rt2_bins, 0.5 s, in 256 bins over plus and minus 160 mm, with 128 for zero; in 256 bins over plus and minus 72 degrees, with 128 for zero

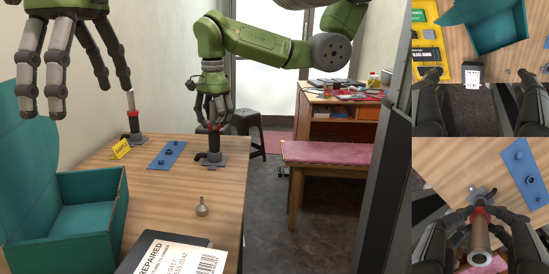R 358 -126 121, 0 0 -100, 84 -54 0, 16, tips 18 -16 145, 18 15 145, -18 15 145, -18 -16 145. L 435 304 302, 0 0 -100, 0 -100 0, 126, tips 18 74 147, 18 -74 147, -18 -74 147, -18 74 147. Base. Camera 197 620 374, 23 -91 -36, -97 -23 -3

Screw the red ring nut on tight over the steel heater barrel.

0 128 128 129 128 128 129 254 128 123 130 128 135 132 128 134 130 128 120 132 128 128 128 128 128 128 0 128 128 128 128 128 128 128 128 128 128 128 128 128 128 128
